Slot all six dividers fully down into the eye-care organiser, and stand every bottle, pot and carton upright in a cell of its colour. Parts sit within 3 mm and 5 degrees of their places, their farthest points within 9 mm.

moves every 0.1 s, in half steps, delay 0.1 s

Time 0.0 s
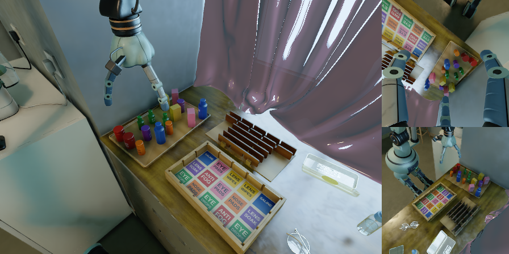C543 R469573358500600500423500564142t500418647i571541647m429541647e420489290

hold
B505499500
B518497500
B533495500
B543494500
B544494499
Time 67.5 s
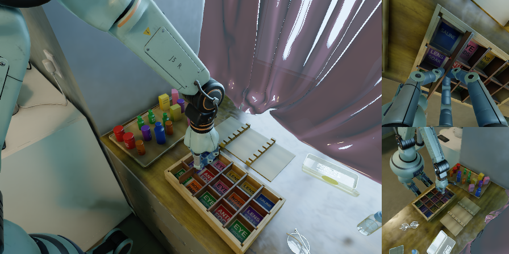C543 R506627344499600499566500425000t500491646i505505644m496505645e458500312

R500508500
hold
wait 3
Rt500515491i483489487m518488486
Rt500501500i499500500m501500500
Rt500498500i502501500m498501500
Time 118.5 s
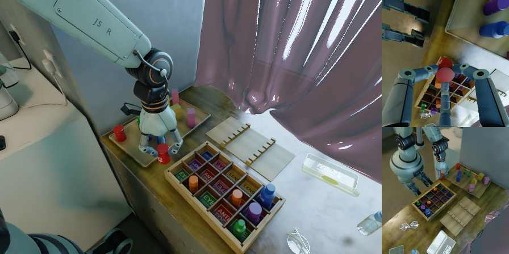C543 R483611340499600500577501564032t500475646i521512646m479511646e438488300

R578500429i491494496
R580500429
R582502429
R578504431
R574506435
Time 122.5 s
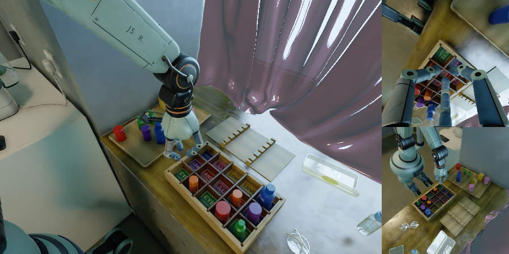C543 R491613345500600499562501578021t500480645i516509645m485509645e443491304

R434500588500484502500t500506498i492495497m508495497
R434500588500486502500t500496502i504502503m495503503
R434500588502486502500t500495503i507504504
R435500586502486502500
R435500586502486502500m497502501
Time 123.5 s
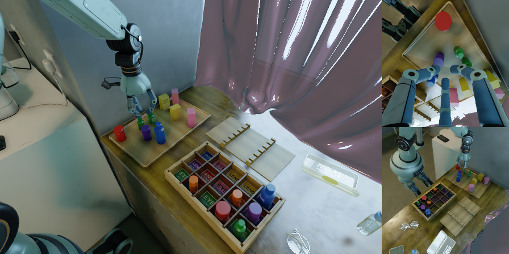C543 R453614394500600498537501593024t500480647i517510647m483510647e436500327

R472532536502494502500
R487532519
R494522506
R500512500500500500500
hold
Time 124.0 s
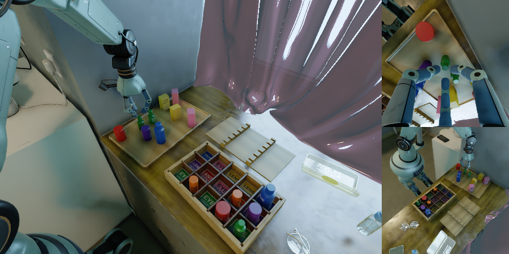C543 R449620399500600499535501594024t500480647i517510647m483510647e436504333

R500500500
hold
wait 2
R500510500
R500520500
R500526500
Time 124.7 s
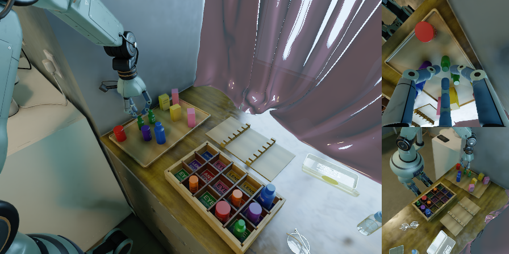C543 R449622399500600499535501594024t500480647i517510647m483510647e436504333

R500528500t500505500i496497500m505497500
R500524500502500500500
R500516500t500505500i495497500m505497500
Rt500505500i495498500m505497500
Rt500501500i497499500m501500500
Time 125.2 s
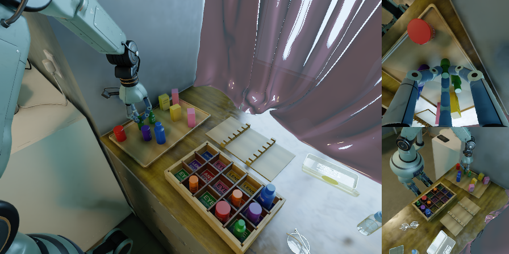C543 R450627399500600499535501594014t500485647i513507647m487507647e437507336

Rt500503498i496497497m505497497
Rt500506496i492495494m509494494
Rt500508496i491494494m511494494
Rt500506497i493496496m508496496
R500490500
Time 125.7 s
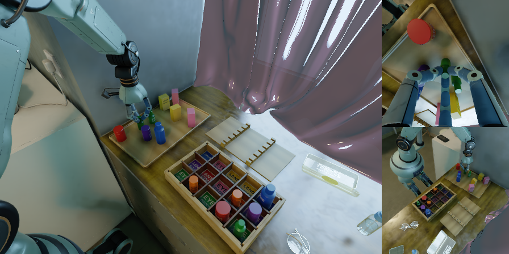C543 R450627399500600499535501594012t500486646i512506646m488507646e437507336

R500474500
R504450496m507495496
R511424487
R522410471
R533414452
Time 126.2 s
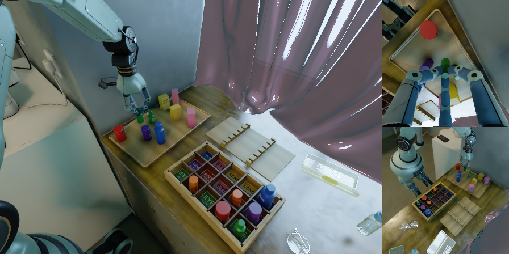C543 R451614397500600500535500594012t500486646i512506646m488507646e436502330

R544436435t500507497i491496496m509494495
R555462420t500508496i490495495m510494494
R560484412m511494494
R562496412
R564500410
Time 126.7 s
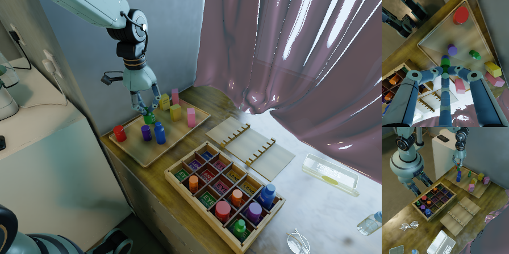C543 R465602377499600500535500594011t500486646i512507646m489507646e436492313

R564500410i490494495
R562500410
R564502408
R559510414
R555526422
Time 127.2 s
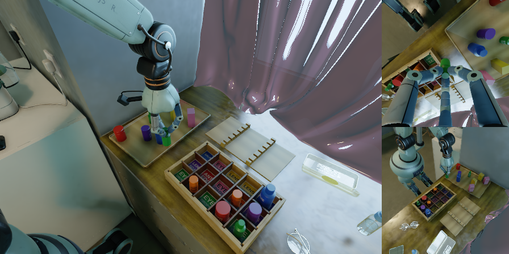C543 R482603352499600500535500594011t500486646i512506646m489507646e436488302

R544542439
R528556460
R515552479
R506532494
R502516498t500507497i491496495m509494495
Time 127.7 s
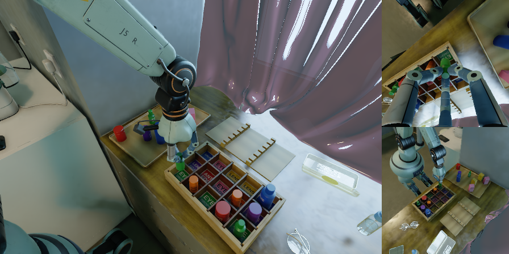C543 R491614340499600500535500594011t500486646i512506646m489507646e442490303

R500506500t500505498i493496497m507495496
hold
hold
hold
hold
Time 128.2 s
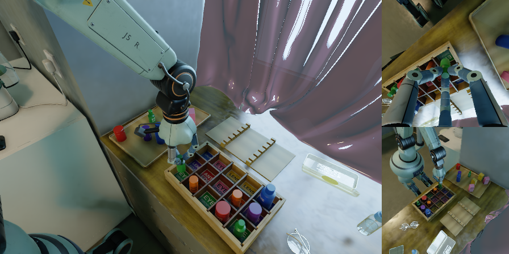C543 R491615340500600500535500594012t500486646i512506646m488507646e443490304

R500512500
R498524500
R498532500
R500536500
R500534500
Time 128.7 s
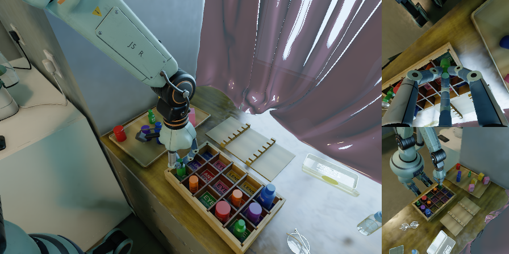C543 R491622340499600500535501594012t500486646i512506646m488507646e447493307

R500528500t500504498i494497497m505496497
R500520500t500502499i498499499m502499499
R500512500t500499500i501501500m499501500
Rt500497500i503502500m498502500
Rt500497500m497501500
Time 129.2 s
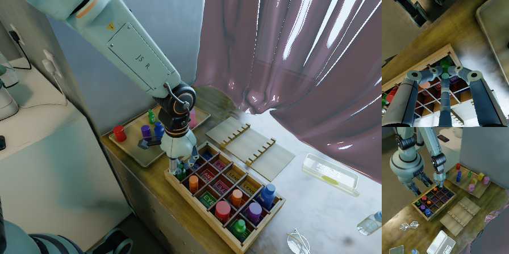C543 R491627340500600500535500594014t500484646i513507647m487507647e449495309

Rm498501500
Ri502501500m498501500
R500498500t500495500i505503500m495503500
R500486500t500490500i509505500m491505500
R498470502
R493444510498498500500t500495500i505503500m495503500
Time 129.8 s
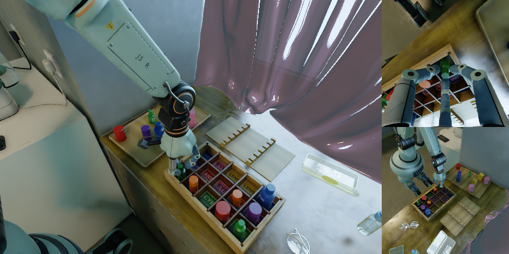C543 R491626340500600500535500594028t500477646i519511646m481511646e448494309

R485426521498496500500
R472436538500492500500
R457462555500490500500
R448482571500488500500
R443496580500488502500
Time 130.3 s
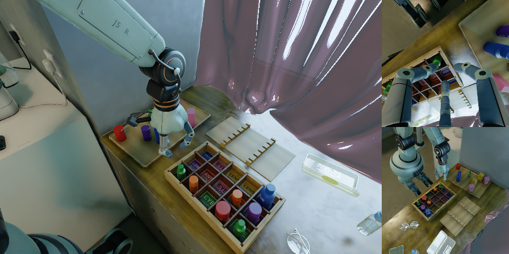C543 R485611348500600499530501596039t500472646i524514646m476513646e439489304

R439500582500486502500
R437500582502486502500
R439502582502486502500
R441504582502486500500
R447514574500488500500
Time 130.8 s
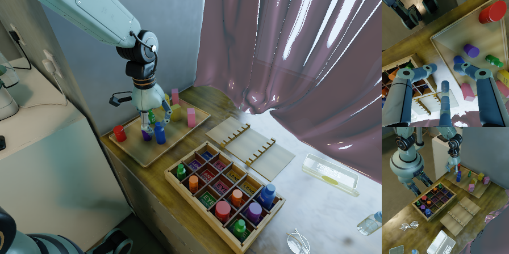C543 R468610370500600499517501599039t500472646i524514646m476513646e438492312

R454528561500490502500
R469542542502494502500
R482548525502496500500
R493536510
R498520502
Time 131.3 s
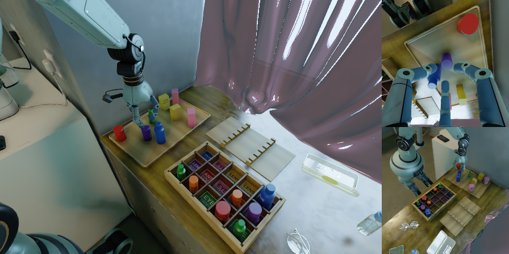C543 R458619385500600499509501600039t500472646i524514646m476513646e438498324

R500508500
hold
hold
hold
hold
R500508498
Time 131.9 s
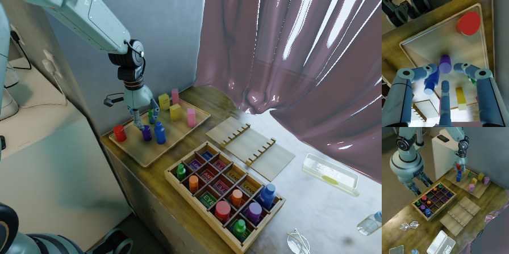C543 R457622385500600499509501600039t500472646i524514646m476513646e438499325

R502518498
R502528500500500502500
R500530502t500505500i496498500m504498500
R500522500
R500514500t500505500i496498500m504498500
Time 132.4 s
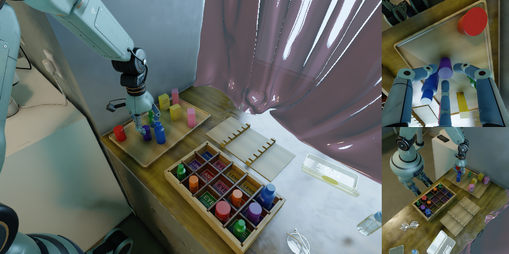C543 R457627385499600499509501600035t500475647i523513647m478513647e439502328

Rt500505500i496498500m504498500
Rt500505500i496498500m504498500
Rt500501499i498499499m502499499
Rt500504498i494497497m506496497
R500498500t500507496i490494495m510494495
R500486500t500509497i489494495m511494495
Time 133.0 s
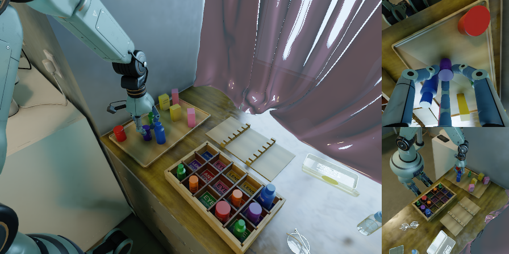C543 R457629385499600499509501600028t500479646i519511646m481511646e440502329

R500468500t500508497
R500440500
R502416498
R511408489
R525410480
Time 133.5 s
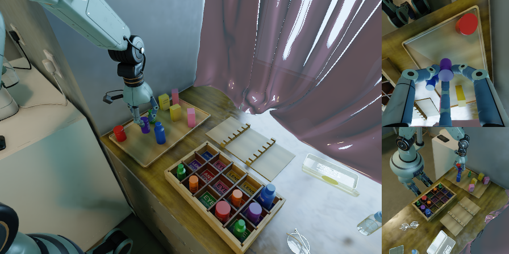C543 R458616385499600499509501600027t500479646i519511646m481511646e437497322

R542420467
R557436454
R572462441
R580488435
R582500435
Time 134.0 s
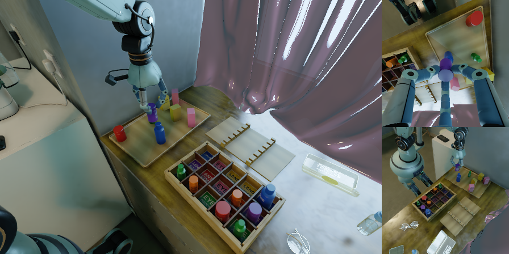C543 R470597374499600500509500600027t500479646i519511646m481511646e436490309

R582502435
R580514435
R576528437
R571548443
R555566456
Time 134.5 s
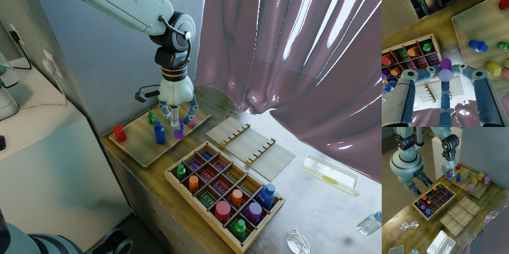C543 R493600357499600500509500600027t500479646i519511646m481511646e441490306

R536570472
R519562483
R508542494
R502522500
R498508500
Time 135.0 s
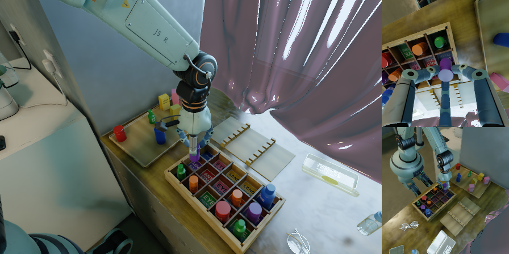C543 R502616349499600499509501600027t500479646i519511646m481511646e451496310

hold
R500500500
hold
hold
R500510500
R500522500
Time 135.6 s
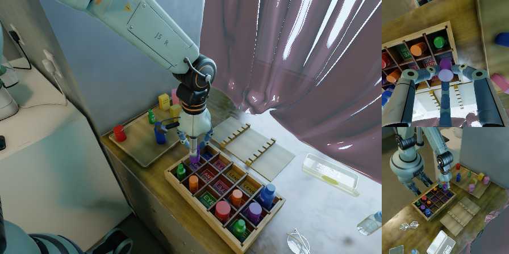C543 R502617349499600499509501600027t500479646i519511646m481511646e451496311

R500532500500498498500
R500538500
R500536500
R502528500t500506498i492496497m508495497
R500518498t500502499i497498499m503498499
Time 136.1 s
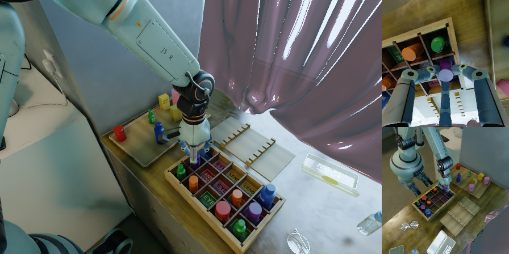C543 R502626350500600499508501600027t500479646i519511646m481511646e455499314

R500510500t500499500i501500500m499501500
R500504500t500497500i503502500m497502500
Rt500497500i503502500
R500502500
Rt500498500
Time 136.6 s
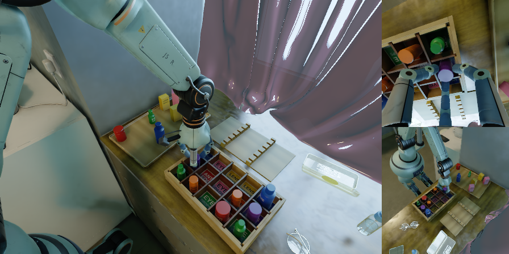C543 R502628349500600499508501600034t500476646i522513646m478513647e456501315

R500498500t500498500
R500484500m499500500
R498468502
R493444512
R484430525t500505500i496498500m504498500
R467444544
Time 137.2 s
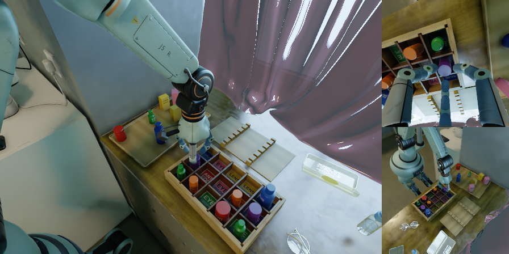C543 R501621350500600499508501600036t500474647i523513647m477513647e452498312

R454472563t500505500i496498500m504498500
R447490578t500502499i497498499m503498499
R441498582t500505498i493496497m507496497
R437500584t500502499i498499499m502499499
R437500586502500502500t500504499i496497498m505497498
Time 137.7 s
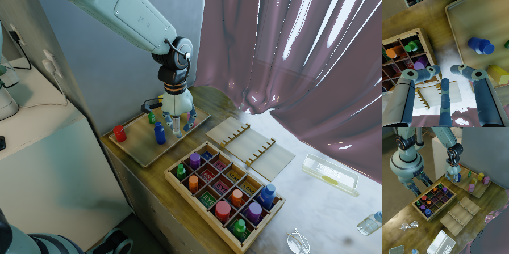C543 R487613370500600499508501600020t500481645i515509645m484509645e445497317

R439500586t500506498i493496497m507496497
R439500586t500506498m508496497
R437500586t500496502i504503503m495503503
R439502584i507504504
R445502578
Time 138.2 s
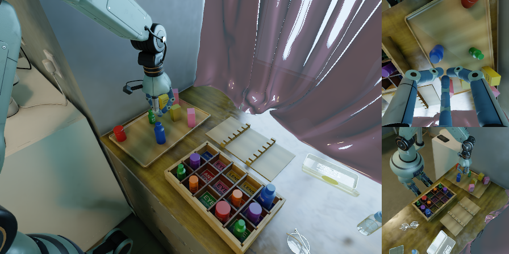C543 R471613391500600499508501600009t500486644i510506643m490506643e442501326

R448506571
R461520553
R476532534
R489532517
R496522506
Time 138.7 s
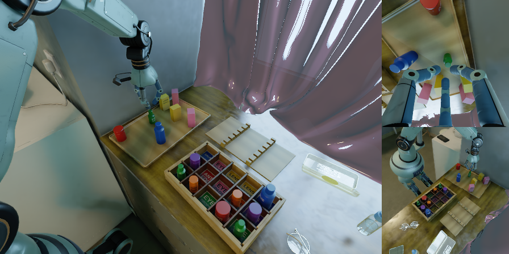C543 R459617407500600499508501600023t500481646i517510647m483510647e439509337

R500510500
hold
hold
R500500500
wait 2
R500510500
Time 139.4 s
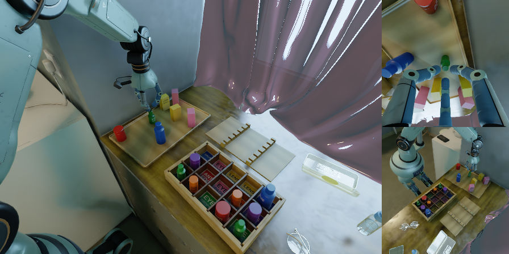C543 R459620408500600499508501600023t500481646i517510647m483510647e439510338

R502520500
R502526500
R500530500t500505500i496498500m505497500
R500522500
R500514500t500505500i496497500m505497500
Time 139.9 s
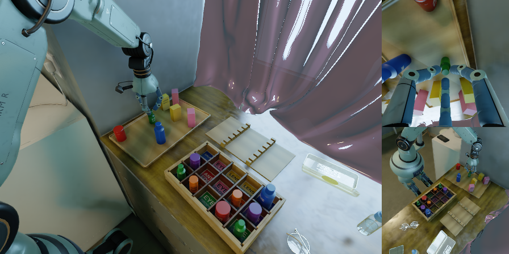C543 R459626408500600499508501600022t500482646i516509647m484510647e440512341

Rt500505500i496497500m505497500
Rt500501500i499500500m501499500
Rt500503498i495498497m505497497
Rt500506496i491495494m509495494
R500502500t500509495i489493493m511493493
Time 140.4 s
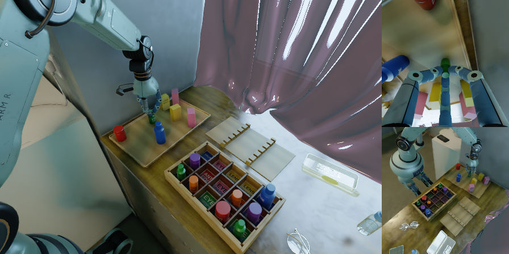C543 R459627408500600499508501600013t500486647i513508647m488507647e440513341

Rt500508496i490494494m511494494
R500492500
R500476500
R502450494
R507424486
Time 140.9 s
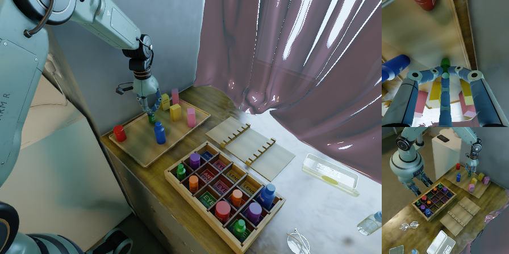C543 R459625408500600500508500600011t500486646i512507646m489507646e440512340

R518410471
R529414450
R538436431498498500500
R547460417
R552482408498498500500
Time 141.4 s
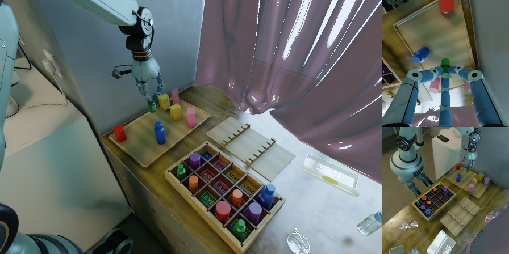C543 R465604398500600500508500600011t500486646i512507646m489507646e439500326

R552496406
R554500404500496498500
R554500404
R554500404498498500500
R552500406498498500500
